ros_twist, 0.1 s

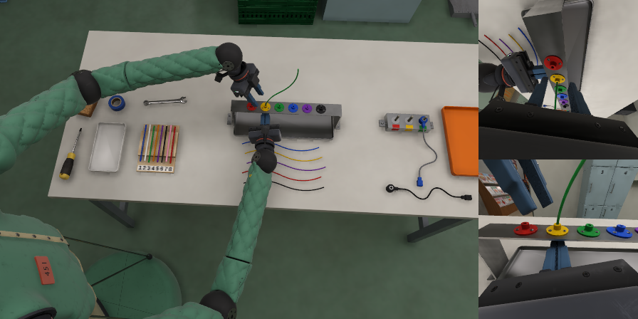R 935 126 878, 64 76 -12, 76 -60 25, 2. L 919 159 950, 25 -43 -87, 87 49 0, 40. Camera 464 -369 2114, 21 30 -93, 80 -60 -1

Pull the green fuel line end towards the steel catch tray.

right_twist: {linear: {x: -0.014, y: -0.011, z: -0.047}, angular: {x: -0.36, y: 0.39, z: -0.03}}
right_gripper: {position: 0.000}
left_twist: {linear: {x: -0.057, y: 0.103, z: 0.082}, angular: {x: -0.52, y: -0.33, z: 0.00}}
left_gripper: {position: 0.040}
